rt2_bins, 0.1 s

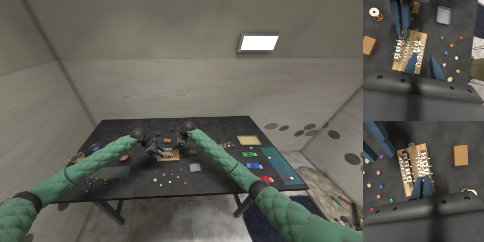R 734 63 73, -3 50 -87, 100 6 0, 6. L 659 134 104, 4 -59 -81, -100 -6 0, 32. Camera 150 3 771, 79 0 -61, 1 -100 0

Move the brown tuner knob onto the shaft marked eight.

0 128 128 126 128 128 128 255 128 128 128 128 128 128 181
